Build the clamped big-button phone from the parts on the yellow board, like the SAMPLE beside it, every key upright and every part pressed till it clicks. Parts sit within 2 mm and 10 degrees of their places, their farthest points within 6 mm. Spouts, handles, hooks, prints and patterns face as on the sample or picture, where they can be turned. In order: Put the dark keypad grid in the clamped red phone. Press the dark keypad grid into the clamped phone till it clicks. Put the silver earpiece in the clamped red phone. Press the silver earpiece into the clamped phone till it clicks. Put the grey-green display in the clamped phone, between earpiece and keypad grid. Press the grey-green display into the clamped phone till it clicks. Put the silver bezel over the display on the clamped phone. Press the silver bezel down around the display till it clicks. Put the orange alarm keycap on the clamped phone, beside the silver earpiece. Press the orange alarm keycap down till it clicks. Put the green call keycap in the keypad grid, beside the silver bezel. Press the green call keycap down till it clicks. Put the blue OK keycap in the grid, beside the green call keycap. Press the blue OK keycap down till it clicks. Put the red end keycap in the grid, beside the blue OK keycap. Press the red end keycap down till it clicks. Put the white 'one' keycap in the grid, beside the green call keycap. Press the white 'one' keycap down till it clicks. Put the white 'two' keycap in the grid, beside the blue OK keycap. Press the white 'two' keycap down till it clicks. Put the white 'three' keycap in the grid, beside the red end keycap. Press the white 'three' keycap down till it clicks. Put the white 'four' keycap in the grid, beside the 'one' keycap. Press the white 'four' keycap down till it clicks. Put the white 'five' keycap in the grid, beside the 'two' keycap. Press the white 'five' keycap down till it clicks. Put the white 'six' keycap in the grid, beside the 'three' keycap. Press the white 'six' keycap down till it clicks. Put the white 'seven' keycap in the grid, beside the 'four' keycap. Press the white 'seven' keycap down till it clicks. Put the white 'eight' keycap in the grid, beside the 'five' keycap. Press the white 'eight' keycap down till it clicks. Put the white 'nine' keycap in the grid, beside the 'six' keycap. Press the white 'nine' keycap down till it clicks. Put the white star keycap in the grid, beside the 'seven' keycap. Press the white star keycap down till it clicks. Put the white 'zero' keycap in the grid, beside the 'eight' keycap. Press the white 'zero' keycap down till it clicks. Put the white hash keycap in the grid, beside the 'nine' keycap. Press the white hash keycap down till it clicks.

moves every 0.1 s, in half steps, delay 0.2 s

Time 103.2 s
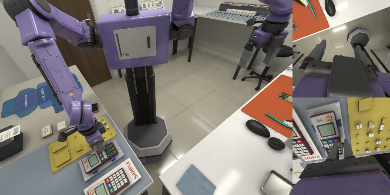C542 R445632321501600499442501582020e416513367 L609578379500600500401500489094e537490407

R498542501505498502500
hold
hold
hold
R498510501
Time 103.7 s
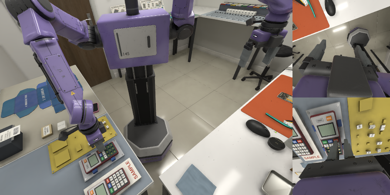C542 R445632322500600497442503581019e416513367 L609578379500600499401500489094e537490407

R498484505
R492474520
R484470544
R469476582502502499500e485450541
R456486611500502500500e484444550
R449496623
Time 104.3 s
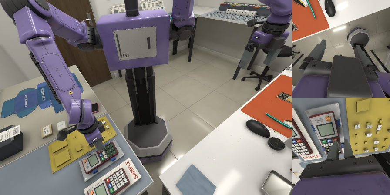C542 R443630325500600500442500581020e414509371 L609578377500600500401500489094e537491407

R449502619500502500500
R459516598
R470526575
R483530546503502501500
R491528527
